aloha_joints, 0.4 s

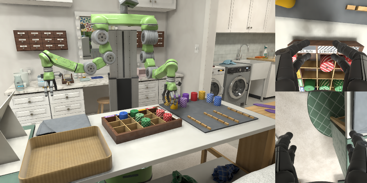R joints 74 -20 73 62 112 156 38, 178 -558 176, 0 0 -100, 100 1 0, 126, tips 18 -74 147, 18 74 147, -18 74 147, -18 -74 147. L joints 8 -18 52 79 118 150 -55, 433 260 114, 0 -1 -100, 96 26 0, 51, tips 19 33 146, 18 -34 146, -18 -33 146, -18 33 146. Torso joints 767. Base. Camera 1569 -197 535, -94 19 -27, 20 98 -1
[0.145, -0.313, 0.912, 1.377, 2.057, 2.625, -0.964, 0.40, 0.019, 0.033, 0.146, 0.018, -0.034, 0.146, -0.018, -0.033, 0.146, -0.018, 0.033, 0.146, 1.285, -0.354, 1.276, 1.085, 1.960, 2.729, 0.665, 1.00, 0.018, -0.074, 0.147, 0.018, 0.074, 0.147, -0.018, 0.074, 0.147, -0.018, -0.074, 0.147, 0.767, 0.000, 0.000, 0.000]

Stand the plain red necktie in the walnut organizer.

[0.416, -0.378, 0.983, 1.359, 2.073, 2.590, -1.210, 0.41, 0.019, 0.033, 0.146, 0.018, -0.033, 0.146, -0.018, -0.033, 0.146, -0.018, 0.033, 0.146, 1.284, -0.353, 1.275, 1.085, 1.960, 2.728, 0.666, 1.00, 0.018, -0.074, 0.147, 0.018, 0.074, 0.147, -0.018, 0.074, 0.147, -0.018, -0.074, 0.147, 0.767, 0.000, 0.000, 0.000]
